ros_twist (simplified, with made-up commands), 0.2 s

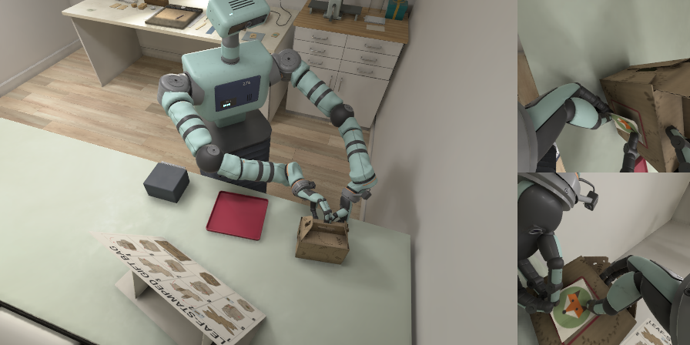R 675 40 100, 83 -16 -53, 55 14 82, 41, tips 14 12 104, 18 66 105, 4 64 105. L 668 74 42, 2 -99 -17, -39 -16 91, 0, tips 12 -40 102, 18 -45 106, 3 -43 104. Base. Camera 993 -359 872, -58 30 -76, 44 90 2

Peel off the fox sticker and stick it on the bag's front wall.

right_twist: {linear: {x: 0.002, y: 0.000, z: -0.002}, angular: {x: -0.10, y: -0.11, z: 0.00}}
right_gripper: {position: 0.025}
right_thumb: {thumb_x: -0.002, thumb_y: 0.005, thumb_z: -0.001}
right_index: {index_x: 0.000, index_y: 0.000, index_z: 0.000}
right_middle: {middle_x: 0.000, middle_y: 0.000, middle_z: 0.000}
left_twist: {linear: {x: 0.000, y: 0.000, z: 0.000}, angular: {x: 0.00, y: 0.00, z: 0.00}}
left_gripper: {position: 0.000}
left_thumb: {thumb_x: 0.000, thumb_y: 0.000, thumb_z: 0.000}
left_index: {index_x: 0.000, index_y: 0.000, index_z: 0.000}
left_middle: {middle_x: 0.000, middle_y: 0.000, middle_z: 0.000}
cmd_vel: {linear: {x: 0.000, y: 0.000}, angular: {z: 0.00}}
